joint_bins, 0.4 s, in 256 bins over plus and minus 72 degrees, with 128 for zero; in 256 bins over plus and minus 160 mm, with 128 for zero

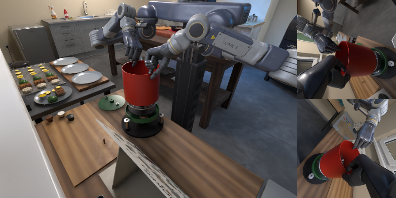R joints 37 81 -54 130 86 -89 5, 325 -42 311, 26 -5 -96, 18 98 0, 0, tips 16 42 124, 17 52 125, 7 45 62, -10 42 56, -22 42 51. L joints 73 90 -65 129 113 -63 -52, 353 120 313, 49 -9 -87, 18 98 0, 0, tips 16 -43 122, 17 -54 124, 7 -45 63, -10 -43 56, -22 -42 51. Torso joints 595. Base. Camera 741 526 582, -56 -61 -56, -74 67 0

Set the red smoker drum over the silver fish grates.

134 113 109 134 109 136 122 0 128 128 128 128 128 128 128 128 128 128 128 128 128 128 128 132 120 107 133 111 138 123 0 128 128 128 128 128 128 128 128 128 128 128 128 128 128 128 129 128 128 128
